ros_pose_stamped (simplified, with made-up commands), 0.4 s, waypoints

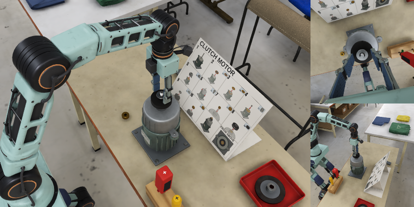R 534 57 306, 0 0 -100, 0 -100 0, 54. Base. Camera 140 -520 1130, 33 52 -79, 84 -54 0
pose: {position: {x: 0.5341, y: 0.0567, z: 0.3064}, orientation: {x: -1.000, y: 0.001, z: 0.000, w: 0.000}}
gripper: {position: 0.0536}
base: {forward: 0.0000, left: 0.0000, turn_left: 0.000}

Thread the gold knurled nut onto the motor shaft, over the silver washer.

pose: {position: {x: 0.5340, y: 0.0566, z: 0.3166}, orientation: {x: -1.000, y: 0.001, z: 0.001, w: 0.001}}
gripper: {position: 0.0535}
